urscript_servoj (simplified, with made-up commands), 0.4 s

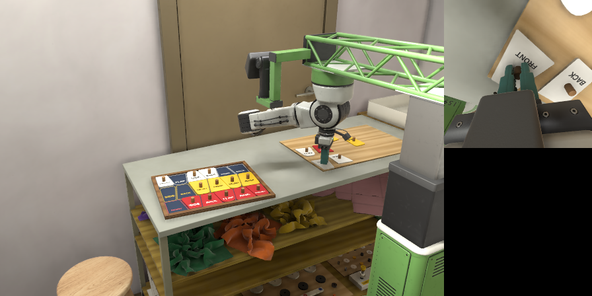R joints -28 72 99 135 -71 -97 -147, 533 -170 29, 0 0 -100, 64 -76 0, 12. Torso joints 365. Base. Camera -678 875 762, 84 -38 -39, -42 -91 -3
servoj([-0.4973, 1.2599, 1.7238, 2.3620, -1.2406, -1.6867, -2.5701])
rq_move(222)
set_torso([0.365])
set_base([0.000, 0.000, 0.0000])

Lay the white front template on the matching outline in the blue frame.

servoj([-0.5258, 1.3214, 1.6399, 2.3939, -1.3462, -1.7054, -2.4666])
rq_move(254)
